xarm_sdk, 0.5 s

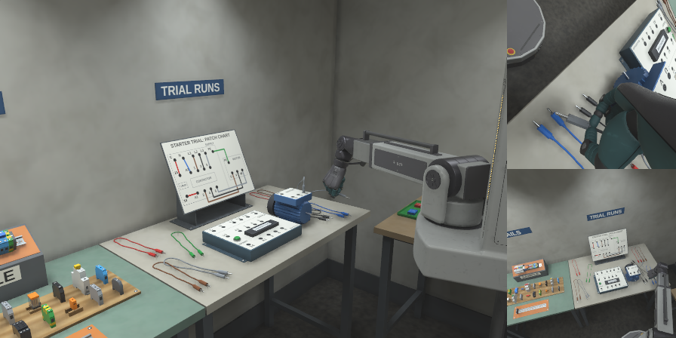R 489 -411 101, 7 -49 -87, 32 84 -44, 0, tips 18 40 104, 21 52 102, 7 33 73, -8 29 66, -17 31 59. Base. Camera 109 1253 667, 41 -88 -26, -91 -42 -1
arm.set_servo_cartesian([488.8, -410.5, 101.0, -153.1, 12.3, 165.1])
arm.set_gripper_position(0)
arm.move_thumb(18.0, 39.7, 103.5)
arm.move_index(20.8, 52.3, 102.5)
arm.move_middle(6.8, 33.1, 72.8)
arm.move_ring(-7.7, 29.2, 65.6)
arm.move_little(-17.2, 30.6, 58.6)
base.move(0.0, 0.0, 0.0)

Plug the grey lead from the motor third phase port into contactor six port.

arm.set_servo_cartesian([489.5, -413.3, 99.5, -153.3, 12.1, 165.1])
arm.set_gripper_position(2)
arm.move_thumb(18.0, 44.6, 101.5)
arm.move_index(20.9, 47.8, 99.6)
arm.move_middle(6.9, 32.1, 70.6)
arm.move_ring(-8.0, 29.2, 63.9)
arm.move_little(-16.2, 30.6, 57.5)
base.move(0.3, -0.7, 0.0)
